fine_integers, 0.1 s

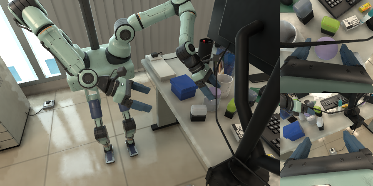R 423 140 179, 24 85 -47, 96 -27 0, 94. L 391 465 95, 51 44 -74, 65 -76 0, 84. Camera 914 0 619, -76 18 -63, 28 96 -7
42345,14031,17918,-18062,-13679,-10865,9400,39074,46496,9505,-25521,-9358,-9819,8432

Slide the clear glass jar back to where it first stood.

42347,14016,17935,-18060,-13680,-10868,9400,38962,46427,9600,-25512,-9369,-9825,8432
